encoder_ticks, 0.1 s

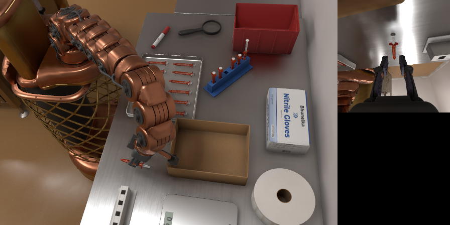R joints 39 23 2 4 -19 39 -41, 433 -478 54, -43 6 -90, -14 -99 0, 28. Torso joints 576. Camera 690 -856 932, -17 53 -83, 98 17 -9
2496,2308,2076,2089,1837,2492,1580,28,576

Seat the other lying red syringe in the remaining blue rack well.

2497,2318,2072,2084,1831,2494,1583,28,576
